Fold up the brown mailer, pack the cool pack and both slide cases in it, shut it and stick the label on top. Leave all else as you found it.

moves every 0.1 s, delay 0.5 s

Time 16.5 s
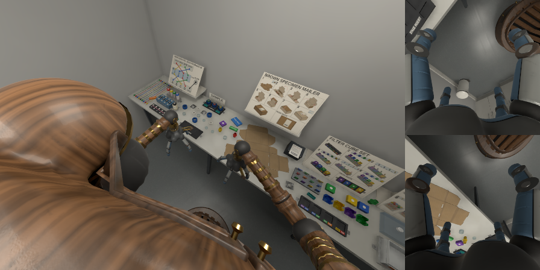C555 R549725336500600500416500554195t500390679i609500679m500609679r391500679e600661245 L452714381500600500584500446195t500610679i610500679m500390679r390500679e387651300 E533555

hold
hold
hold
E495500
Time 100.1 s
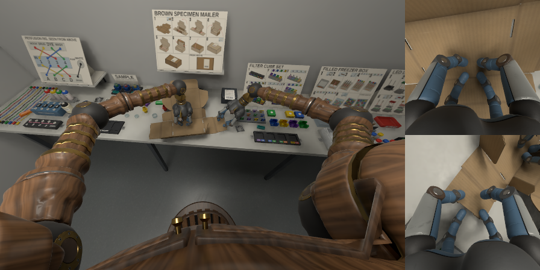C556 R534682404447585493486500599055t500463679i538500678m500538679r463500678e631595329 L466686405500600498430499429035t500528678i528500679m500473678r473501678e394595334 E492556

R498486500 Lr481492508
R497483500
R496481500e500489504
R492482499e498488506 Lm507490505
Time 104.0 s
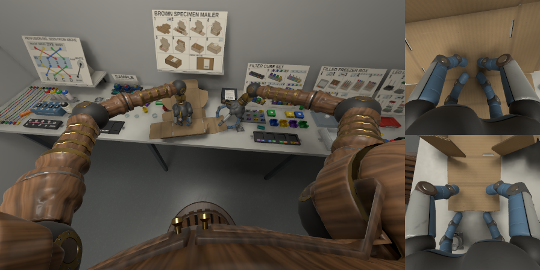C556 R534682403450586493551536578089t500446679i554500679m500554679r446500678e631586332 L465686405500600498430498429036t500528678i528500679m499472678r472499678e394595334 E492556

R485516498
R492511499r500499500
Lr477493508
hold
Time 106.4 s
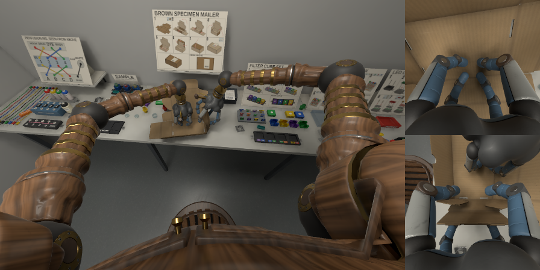C556 R501664398461592495555528579082t500450678i549500677m499551678r449500678e610565350 L466686405500600498430498429036t500528678i528499679m500472679r472499679e394594334 E492556

R545502506498500510500t500503501i500500502m500500502r500500502e526530471
R542504506498500511500t500508499i493500499m500493499r507500499e520533473
R536506506498500511500t500509499i490500498m500490498r510500498e514531477 Lr476496508
R521505503499500507500t500493504i507500505m500508505r492500505 Lr476497508
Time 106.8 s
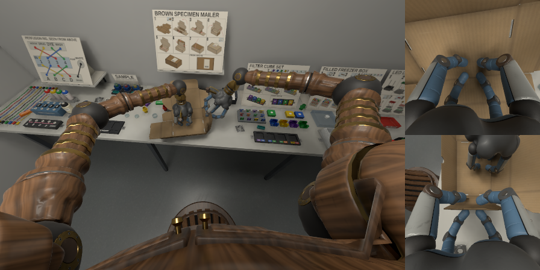C556 R512659400447585493550537578041t500466673i526500670m500527670r473500670e624573341 L466686405500600498430498429036t500528678i528499679m500472679r472499679e394595334 E492556

R506502501t500497505i506500506m500506506r493500506 Lm509486506
Rt500498504i504500505r495500505
Rt500503501i498500502m500498502r502500502
Rt500505500i497500500m500496500r505500500
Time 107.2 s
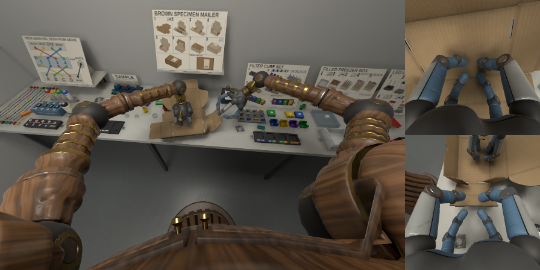C556 R530659403434575491543547577044t500466674i530500673m500530673r470500673e636585328 L465686405500600498430498429036t500528678i528499679m500472678r472499679e394595334 E492556

Rt500513495i483500493m500483493r516500493
R499499500501498499500t500503500i498500500m500497500r503500500 L500515496496499500500t500501500m504494503r489499504
R496494500505494497500t500501500i498500500m500498500r502500500 L498505498496495500500t500497499i495501498m501503499r502500500
R492489499509489494500t500502499i497500499m500497499r504500499 L494493499497491499500t500493497i489501495m500510496r510501496e500497501
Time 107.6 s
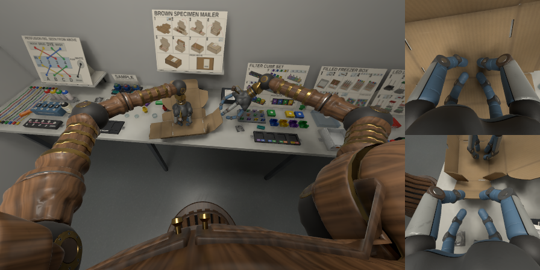C556 R534660403431572491541549577052t500463679i534500679m500535679r464500679e638590324 L465686405500600498430498429036t500528678i528499679m500472678r472499679e394594334 E492556

R489487498511487492500t500499501i503500501m500503501r498500501 L490477496499491497500t500488494i482500491m500518491r518501491e486490496
R487487496512486492500t500498501i503500501m500503501 L487463492501494494500t500491496i486500493r516501492e474487491
R486489495512486493500t500500501i499500500m500499500r500499500 L485459485503497493500t500492496i487500493m499514493r514500492e466489485
R485493495511487493500t500499500i502500501m500502501r498500501 L482461481503498492500t500509505i512500507m500488507r489500507e462493480
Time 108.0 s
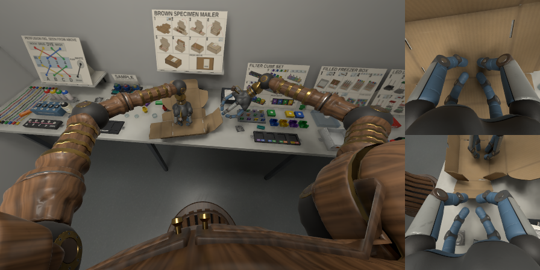C556 R534659403432573490539547579035t500471678i526500677m500526677r473500677e638589324 L465686405500600497431498427036t500528678i528500679m500472678r472499679e394594334 E492556

R484497497510486493500t500503499i497500499m500497499r504500499 L479471480503496491500t500507504i507499505m500493505r493499505e461500475
R483500498509485492500t500501500i502500501m500501501r499500501 L476483481503494491500t500507505i511499507m500489507r489499507e462506471
R479501497508484492500t500503499i496500499m500497499r503500499 L472490482503490491500t500501501i502500501m500499501r498500501
R477500496507484493500t500500501i501500501m500501501r499500501 L469493482503488491500t500495498i493500497m500507497r507500497
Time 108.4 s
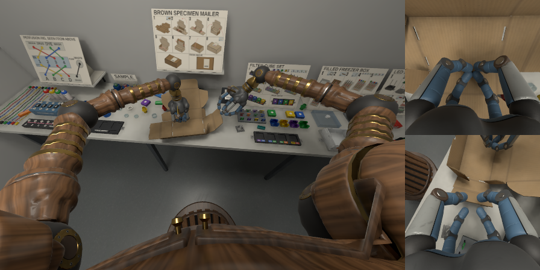C556 R530655402442581491526529592038t500470678i528500678m500528678r471500678e636581327 L462675402506600498440502420009t500517673i512500671m500488671r488500671e387591330 E492556

R475499495507484493500t500501500i497500499m500498499r503500499e475488521 L466495481503487492500t500500501i501500500m499500500r499500500
R475500495508484492500t500504498i493500497m500493497r508500497e472486522 L466496480502487492500t500497499i496500498m500504498r504500498e468514458
R474500495508484492500t500501500i499500500m500499500r501500500e470488522 L468496480502486491500t500501502i505500503m500495503r495500503e471513457
R473501495508485493500t500503499i496500499m500496499r503500499e469490521 L471498480503486491500t500499499i500500501m500501500r501500500e475517455
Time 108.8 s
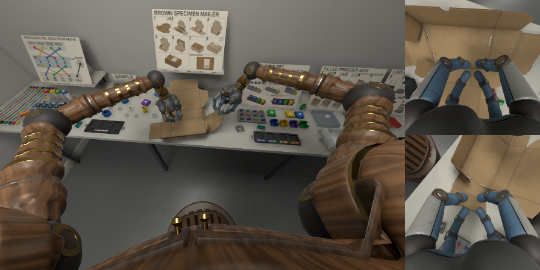C556 R524654401454588492507513599035t500472678i527500678m500527678r473500678e631575334 L453664394518598505447514417025t500524678i520500677m500479678r480500677e368589319 E492556

R474501496508485493500t500498502i503500502m500503502r497500502e469490519 L476500478503487492500t500493497i491500496m500509496r509500496
R474501496507484493500t500502499i496500499m500497499r504500499e467492519 L481500477503487493500t500499500i501500500m500499500r499500500
R475502495506483493500t500499501i504500502m500503502r497500502 L484502474505487494500t500497499i496500498m500504498r504500498
R475503495505483493500t500502500i498500500m500498500r501500500 L487504470506487494500t500503503i505500504m500495504r495500504
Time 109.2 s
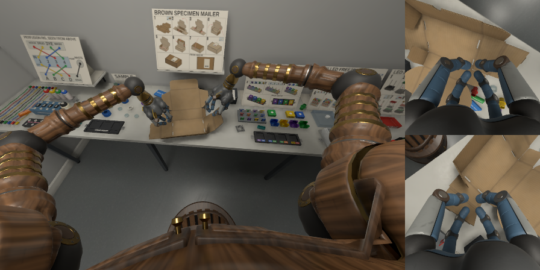C556 R514654400466594492484502599028t500475677i522500676m500523676r478500676e621569342 L439662387528595514467523409019t500521677i518500676m500482676r482500676e353595300 E492556

R473505494504483493500t500499502i504500502m500503502r497500502 L489506466506487494500t500500501i500500501m500500501r499500501
R472508494504483492500t500501499i497500499m500497499r503500499 L491507464505486494500t500494497i491500496m500509496r508500496
R473511494504483492500t500500501i502500501m500501501r499500501e456497515 L494510464505486494500t500499500i500500501m500500501r499500500
R476513495503483493500t500501500i500499500r500499500 L497512464506487494500t500496499i495500498m500505498r505500498
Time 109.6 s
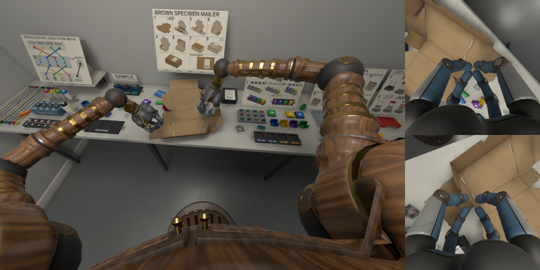C556 R503655398477597496460495592028t500475678i522500677m500523677r478500677e609564350 L430661378535590526490531405014t500518677i516500675m500485675r485500675e343603279 E492556

R482516496503483493500t500503499i497500498m500497498r504500498 L501514464506488494500t500503503i505500504m500495504r495500504e516531439
R489522497503485494500t500501500i501500501m500501501r499500501 L506517465506488495500t500499500i497500499m500503499r501500500e522530441
R496534498502491496500m500501501 L511524467506488496500t500493496i489500494m500511494r510500495e519520447
R500544499t500498501 L513527471505490497500t500501501i503500501m500497501r498500502e510505460
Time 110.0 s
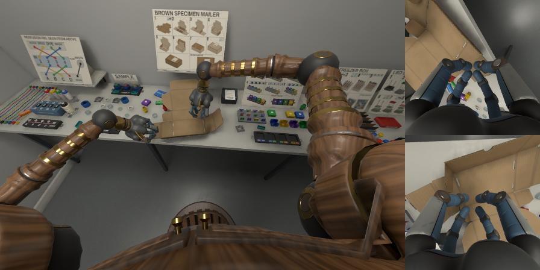C556 R491658396490599497437496578028t500476678i523500678m500523678r477500678e594562357 L425664364536584541512539409008t500515676i513500675m500487675r487500675e340615254 E492556

R501542500m500501500 L509518483503495498500m500494503e502497480
R501534500t500498500i502500500m500502500r498500500 L503506494
R501524499
R501517499m500501500
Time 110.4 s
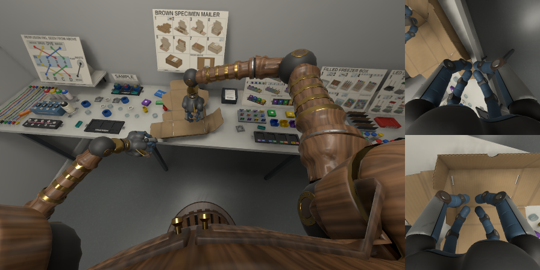C556 R484667396500600500421500561026t500477678i523500678m500523678r478500678e579563361 L426671350533576556533546418009t500516677i513500677m500487677r486500676e347630226 E492556

R501512498 Lr499500500
R501512498e495508500
R501513498e496506500
hold
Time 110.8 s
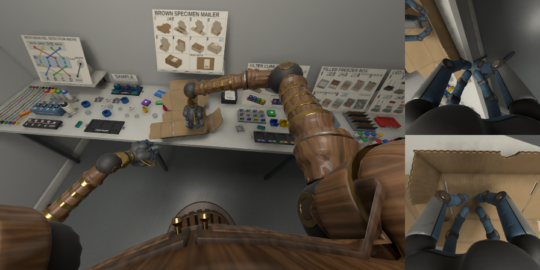C556 R484684396501600500420501560030t500475679i525500679m500525679r475500679e574573362 L428677344531573561540549422014t500517679i517500678m500483678r483500679e350631213 E492556

Rr499501501
Rt500500501
Ri499500500m500499500r501501500 L503501502e498499507
R502512498t500503499i495500498m500495498r506501498 L512508511500501500500e493496525
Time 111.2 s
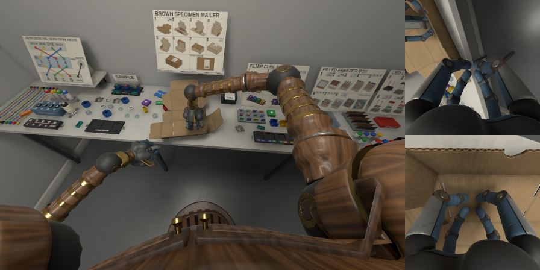C556 R484686397501600501420500560031t500475678i525500678m500525678r475499678e574576363 L428677345531573561539549422015t500517679i517500678m500483679r483500679e349631215 E492556

R501511498t500506497i491500496m500491496r509500496 L519513521499502500500e495500539
R501510498t500505498i493500497 L515510528499502501500
Rt500503499m500496498 L507503531500502501500
Rt500502500i498500499m500498499r502500499 L500497532501505500500
